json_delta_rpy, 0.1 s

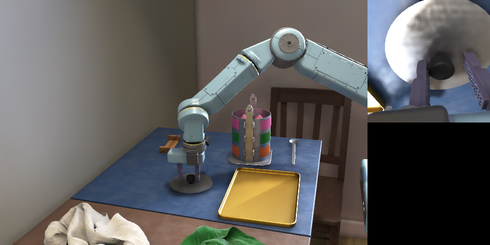R 652 170 26, 0 0 -100, 99 15 0, 39. Camera 290 1201 566, 34 -89 -32, -94 -34 -4

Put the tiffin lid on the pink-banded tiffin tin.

{"arm": {"position": {"x": 0.5, "y": -0.1, "z": -0.3}, "grip": 0.00}}
